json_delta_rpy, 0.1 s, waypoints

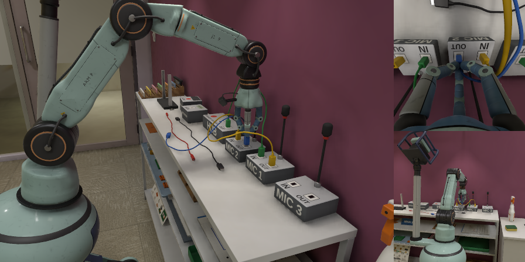R 538 -13 101, 5 4 -100, 49 87 6, 3, tips 0 -9 147, 9 6 147, -9 5 147. Base. Camera 113 -781 424, 29 89 -35, 95 -31 0

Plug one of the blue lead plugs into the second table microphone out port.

{"arm": {"position": {"x": 0.0, "y": -1.0, "z": -17.4}, "rotation": {"roll": 0.0, "pitch": 0.1, "yaw": 0.0}, "grip": 0.00, "thumb": {"thumb_x": 0.0, "thumb_y": 6.2, "thumb_z": -3.1}, "index": {"index_x": -8.0, "index_y": -5.6, "index_z": -3.8}, "middle": {"middle_x": 7.0, "middle_y": -3.2, "middle_z": -3.5}}, "base": {"forward": 0.1, "left": 0.0, "turn_left": 0.0}}
